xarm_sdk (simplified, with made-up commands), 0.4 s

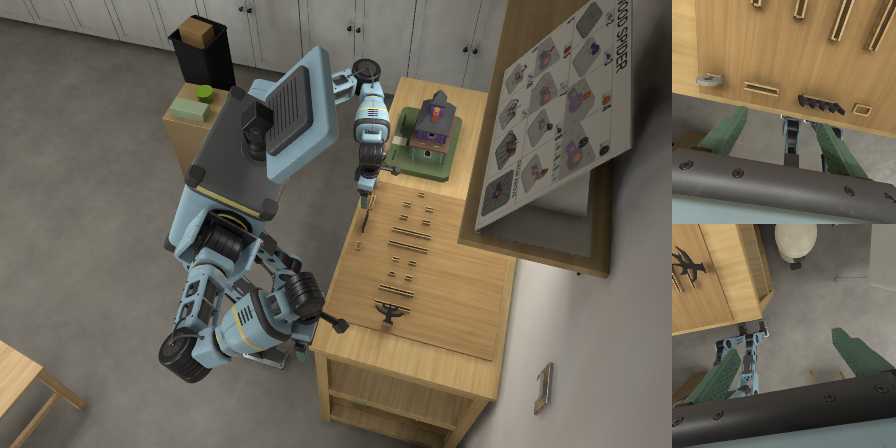R 358 -430 384, 1 1 -100, 0 -100 -1, 110. L 361 208 112, -1 0 -100, -4 -100 0, 84. Base. Camera 562 -924 1634, -15 54 -83, 97 25 -1
right.set_servo_cartesian([357.7, -429.7, 384.4, -179.6, -0.4, 0.0])
right.set_gripper_position(850)
left.set_servo_cartesian([361.1, 207.9, 112.2, 179.8, 0.5, -2.0])
left.set_gripper_position(652)
base.move(0.0, 0.0, 0.0)

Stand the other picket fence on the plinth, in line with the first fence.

right.set_servo_cartesian([357.7, -429.7, 384.3, -179.6, -0.4, 0.0])
left.set_servo_cartesian([370.9, 151.9, 89.4, 179.5, 0.4, -2.1])
base.move(0.0, -0.1, 0.0)
